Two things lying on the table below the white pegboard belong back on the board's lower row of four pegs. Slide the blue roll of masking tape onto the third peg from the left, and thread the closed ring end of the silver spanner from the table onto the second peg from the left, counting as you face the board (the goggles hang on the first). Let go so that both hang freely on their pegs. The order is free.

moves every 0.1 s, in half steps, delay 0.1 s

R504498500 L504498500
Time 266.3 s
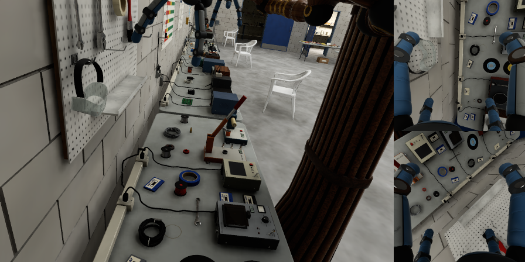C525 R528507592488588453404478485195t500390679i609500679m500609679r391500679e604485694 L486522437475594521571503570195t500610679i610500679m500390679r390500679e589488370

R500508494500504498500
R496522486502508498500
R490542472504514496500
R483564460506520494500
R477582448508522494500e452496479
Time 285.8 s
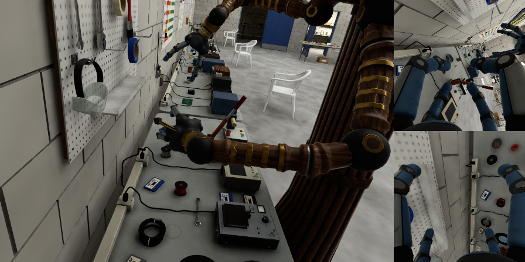C525 R490570579449586500557534425194t500393679i607500679m500607679r392500679e567480670 L494606474466521592465407508063t500544678i538500678m500462678r462500678e616569393

L501578538510438480500t500499500i502500500m500498500r498500500
L501578538510438480500t500500501i504500501m500496501r496500501
L502566532510446482500t500503502
L504554526508456482500
L504552520506462482500
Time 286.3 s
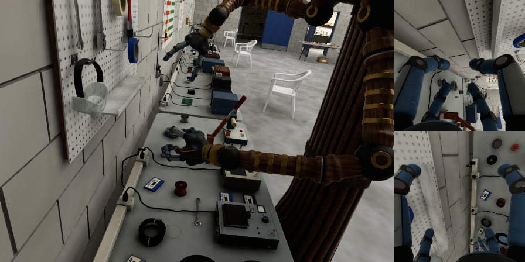C525 R490570579449586500557534425194t500393679i607500679m500607679r392500679e567480670 L492627483427523564451416474061t500541679i540500679m500460679r460500679e639583407

L504548518508464484500
L506544516508466484500e425452449
L508544514506468482500e430466471
L510550516508468478500e446490501
L516562522512462470500e446504517
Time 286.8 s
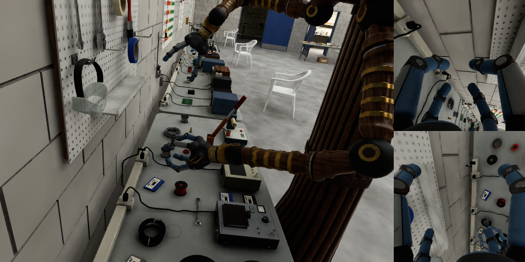C525 R489570579449586500557534425194t500393679i607500679m500607679r392500679e567480670 L492642487415533540450429451062t500541679i540500679m500460679r459500679e628576399

L524574522511458460500e440508525
L532576518509460452500e436502525
L538572511507466448500e434494517
L544566503505474446500e428480505
L546556497503482446500e422468497
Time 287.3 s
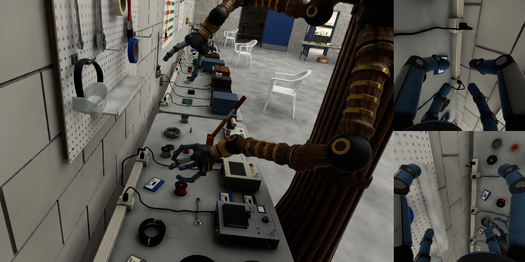C525 R490570579449586500557534425194t500393679i607500679m500607679r392500679e567480670 L501663491425564516448457427062t500541679i540500679m500460679r459500679e616578405

L550546491497492444500e414456491
L554542485493498442500e414456495
L556536481491502440500e428468505
L556528481489506440500e428470515
L552520483487510446500e426468519
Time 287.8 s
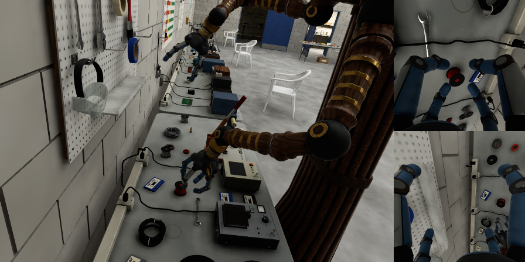C525 R489570579449586500557534425194t500393679i607500679m500607679r392500679e567480670 L517678487467594508436485424062t500541679i540500679m500459679r459500679e598569403

L542514483487510456500e432472523
L532508488490508466500
L522504490492506476500
L510500494496504488500
hold
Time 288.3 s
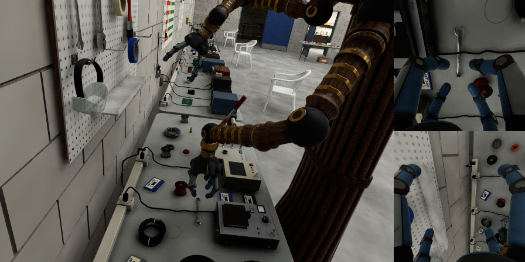C525 R489570579449586500557534425194t500393679i607500679m500607679r392500679e567480670 L528682483499600500429499430062t500541679i540500679m500459679r459500679e584564408

hold
hold
hold
hold
L500500498
L498502496
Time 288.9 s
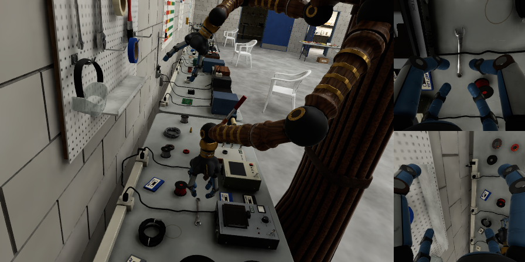C525 R489570579449586500557534425194t500393679i607500679m500607679r392500679e567480670 L528682483500600500428500430062t500541679i540500679m500459679r459500679e583563408

hold
hold
L502500500t500499500
L502510504t500495500i495500500m500505500r505500500
L502524510t500495500
L502542518t500495500i495500500m500505500r505500500
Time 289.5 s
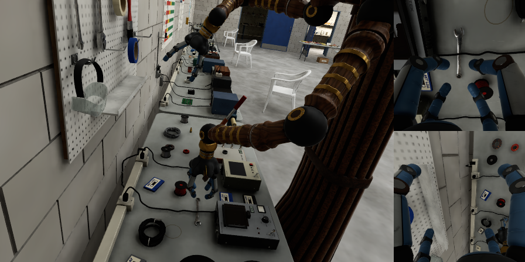C525 R489570579449586500557534425194t500393679i607500679m500607679r392500679e567480670 L527684483500600500428500430059t500539679i540500679m500460679r460500679e583564409

L502556522t500495500i495500500m500505500r505500500
L502556520500502502500t500496500i495500500m500505500r505500500
L502550514t500493497i490500496m500511496r510500496
L502540506t500499500i498500500m500502500r502500500
L502534504
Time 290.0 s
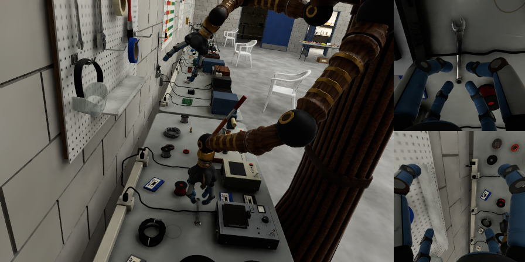C525 R489570579449586500557534425194t500393679i607500679m500607679r392500679e567480670 L527698487500600500428500431042t500531678i531500678m500469678r469500678e582570419

L502530500
L504528500
L502520498
L500514498
L502510500
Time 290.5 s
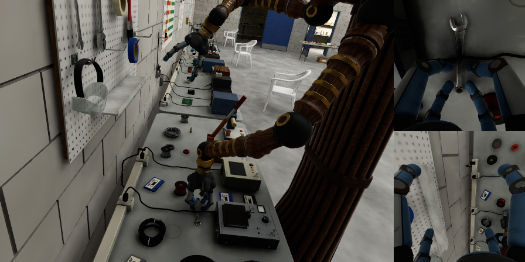C525 R489570579449586500557534425194t500393679i607500679m500607679r392500679e567480670 L527706488500600500428500431043t500531679i531500679m500469679r469500679e583574425

L504508500
hold
hold
hold
Lt500495500i495500500m500505500r505500500
Lt500489500i489500500m500511500r511500500
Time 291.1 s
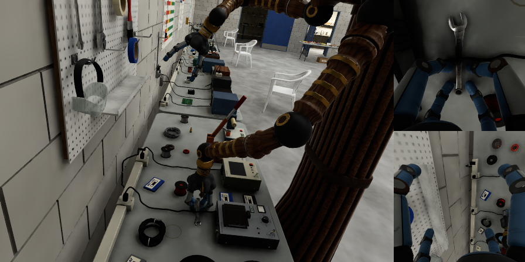C525 R490570579449586500557534425194t500393679i607500679m500607679r392500679e567480670 L527707488499600500428499431043t500531679i531500679m500469679r469500679e583574426

Lt500488500i488500500m500511500r512500500
Lt500497500i498500500m500502500r503500500
Lt500489494i483500491m500517491r517500491
Lt500493496i489500494m500512494r511500494
L502504500t500495498i493500497m500507497r507500497
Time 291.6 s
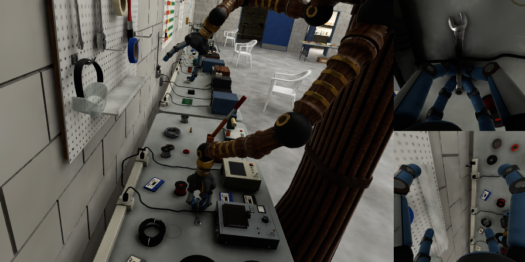C525 R489570579449586500557534425194t500393679i607500679m500607679r392500679e567480670 L527708488499600500428499431019t500519677i519500677m500481677r481500677e583574426

Lt500500501m499502500r502498500
Lt500499500i496501499m499503499r503498499
Li495501498m499504498r504499498
Lt500498499i494501497m499506497r506499497
Lt500497499i493501497m499507497r507499497
Lt500496498i491501496m499508496r508499496
Lt500496498i490501495m499509495r509498495
Lt500495497i489501494m499510494r510498494
Lt500494497m499511494r511498494
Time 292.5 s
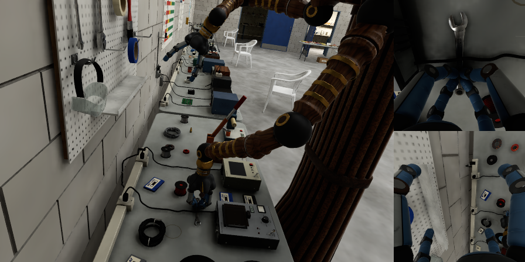C525 R490570579449586500557534425194t500393679i607500679m500607679r392500679e567480670 L527708488500600500428500431009t500514676i515499676m501486676r486502676e583574426

L502500500504500500500t500493496i487501493m499512493r512498493
L502494506508500500500i487502492m499513492r513498492
L502490518510500500500t500492495i485502491m498514491r514498491
L504488528508500500500m499515491r515498491
L505490538506500500500t500491495i484502490m499516490r516498490
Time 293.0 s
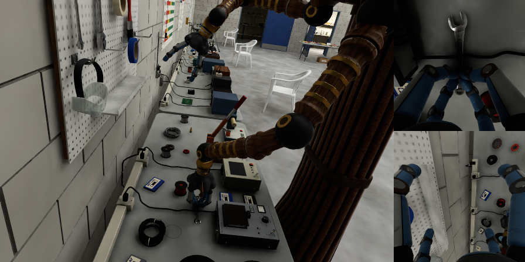C525 R489570579449586500557534425194t500393679i607500679m500607679r392500679e567480670 L527707491500600505428503431008t500514675i514498676m501486676r486502676e584574425

L503494548t500490494i483502489m499517489r517498489
L503496550t500489493i482502488m498518488r518498488
L503496550i480502488m498519488r519498488
L503490548t500488493i480502487m498520487r520497487
L505480546t500487492i479502486m498520486r521497486
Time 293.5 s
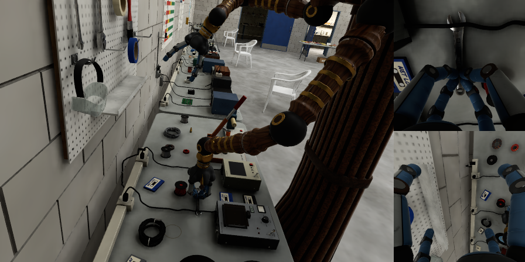C525 R489570580449586500557534425194t500393679i607500679m500607679r392500679e567480670 L527705504500600507428505431007t500514676i514498676m502487675r486503675e582576431

L503464540t500486491i478502484m498521485r522497485
L502448530i477502484m498522485e480484498
L502446520t500485490i476502483m498523484r524497484
L502458512
L502476506
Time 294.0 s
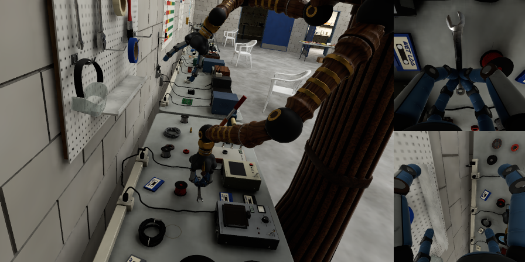C525 R489570579449586500557534425194t500393679i607500679m500607679r392500679e567480670 L528694513499600507428504431007t500513675i514498676m502487675r487503675e578574432

L502490502
hold
hold
hold
L498484496506496500500
L490468494516492500500r523496484
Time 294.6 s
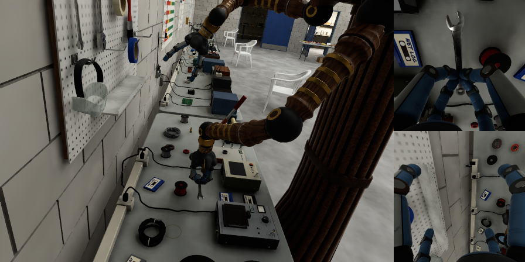C525 R489570579449586500557534425194t500393679i607500679m500607679r392500679e567480670 L528692514500600507428505431006t500513675i514498675m502487675r487504675e578573431

L480442488528486498500
L470420484538478495500
L460402481544472493500
L456392483544470489500
L454388483542468485500
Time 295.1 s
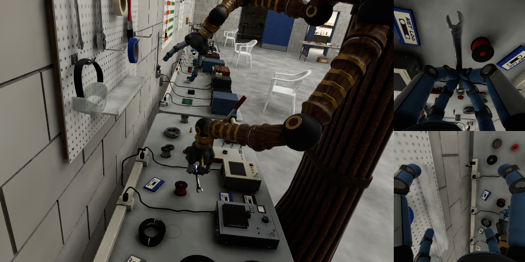C525 R489570579449586500557534425194t500393679i607500679m500607679r392500679e568480670 L521674513499594534441527424006t500513675i514498675m502487675r487504675e587572416

L452388485538468481500e520492472
L450388485532468480500e506488480
L450388487526468480500e498488486
L452390489520468480500e488484488
L452390491514466480500e478476488
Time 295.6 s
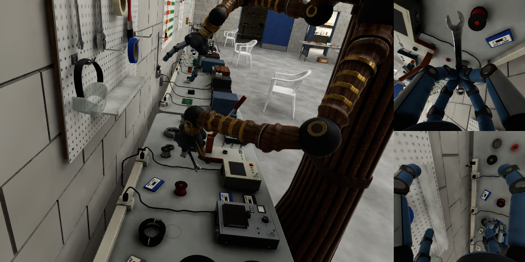C525 R489570579449586500557534425194t500393679i607500679m500607679r392500679e567480670 L507643509497579562472559424006t500513675i514498675m502487675r487504675e594569407

L450388491508466480500e468468488
L452388491502466482500e460462487
L452388493496464486500e456454487
L452388495490464490500e448444489
L452388497486464494500e440436491
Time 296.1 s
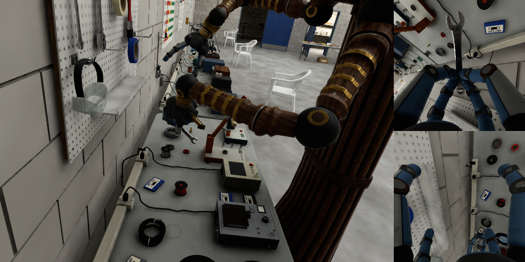C525 R489570579449586500557534425194t500393679i607500679m500607679r392500679e567480670 L492612506489577563510564423006t500513675i514498675m502487675r487504675e586560402

L454388497482462498500e436430495
L454388497478460504500e430424503
L454388499474460510500e426418513
L454388503470462516500e422414523
L456388503468462522500e422414535
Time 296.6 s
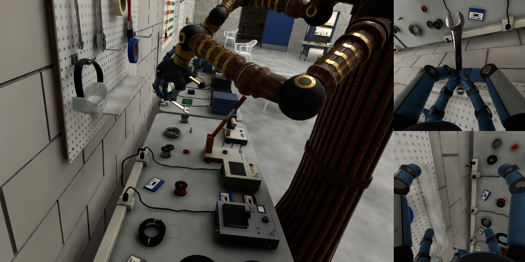C525 R489570579449586501557534425194t500393679i607500679m500607679r392500679e567480670 L478582504469587539538549422006t500513675i514498675m502487675r487504675e568539400

L460398503470464526500e431420541
L464412503472470526500e439428543
L476438502478480522500e456448535
L488462500486488516500
L496484498
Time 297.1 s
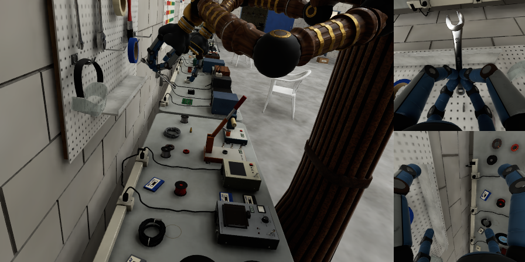C525 R489570580449586500557534425194t500393679i607500679m500607679r392500679e568480670 L466556504443582504552539424006t500513675i514498675m502487675r487504675e552519409

L502496496
hold
hold
hold
L502498500
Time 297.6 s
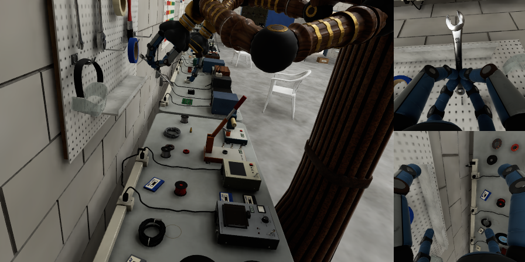C525 R489570579449586500557534425194t500393679i607500679m500607679r392500679e568480670 L465554504441581501552539424006t500513675i514498675m502487675r487504675e551517411

L498496500
L492490498
L486482498
L478476498
L472474498
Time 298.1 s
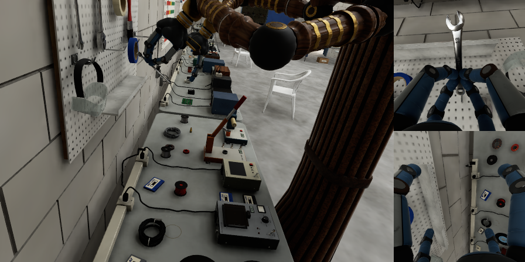C525 R489570579449586500557534425194t500393679i607500679m500607679r392500679e568480670 L462551504441581501552539424006t500513675i514498675m502487675r487504675e550516411

L470472498502502502500
L472472498
L476474498e488480512
L480480498502500500500e490482510
L486488498
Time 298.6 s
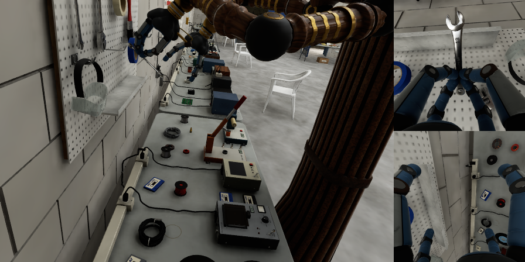C525 R489570579449586500557534425194t500393679i607500679m500607679r392500679e568480670 L453545504440580502551540424006t500513675i514498675m502487675r487504675e547511414

L492498498
L496506500
L496512498500500504500
L496514498500500506500
L496518498500500512500
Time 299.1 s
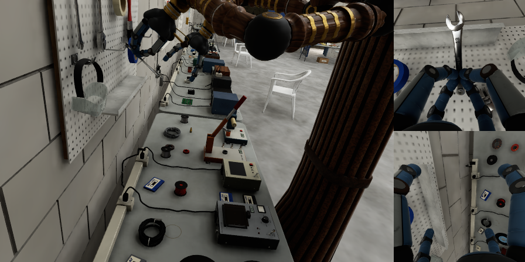C525 R489570579449586500557534425194t500393679i607500679m500607679r392500679e568480670 L450546504439579502551541424006t500513675i514498675m502487675r487504675e546511415

L494522498500500520500
L494524498500500528500
L492522498500500532500
L492520498500500534500
L492520500502500534500e522546492
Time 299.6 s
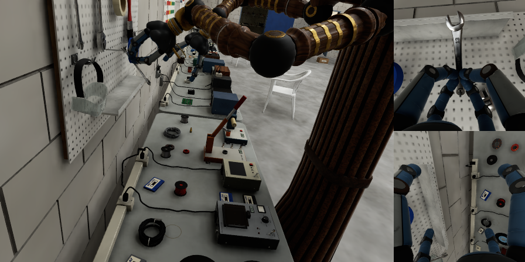C525 R489570579449586500557534425194t500393679i607500679m500607679r392500679e568480670 L446552503423564502540551424006t500513675i514498675m502487675r487504675e551521412

L490518500503500536500
L486514500501502536500
L486512500500502534500
L484512498500500534500
L480512500501500536500e520552516
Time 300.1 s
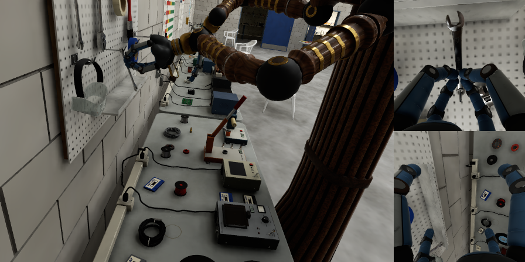C525 R489570579449586500557534425194t500393679i607500679m500607679r392500679e568480670 L441556504407536503521562425006t500513675i514498675m502487675r487504675e558534410

L476514500501500536500e518552522
L476514498500500532500e516548524
L478512500500500528500
L486506500500500520500
L498504498
